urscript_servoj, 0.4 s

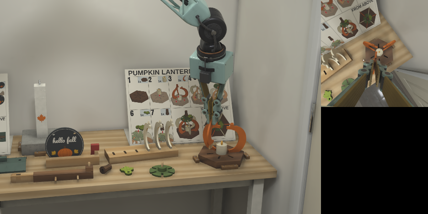R joints -5 54 75 21 42 -59, 1021 177 180, 15 25 -95, 77 -64 -5, 5. Torso joints 191. Camera 496 -1326 728, 21 93 -31, 98 -22 2
servoj([-0.0960, 0.9400, 1.3162, 0.3639, 0.7357, -1.0278])
rq_move(247)
set_torso([0.191])

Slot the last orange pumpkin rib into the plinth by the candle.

servoj([-0.0683, 0.9905, 1.2626, 0.4396, 0.7430, -1.2781])
rq_move(255)
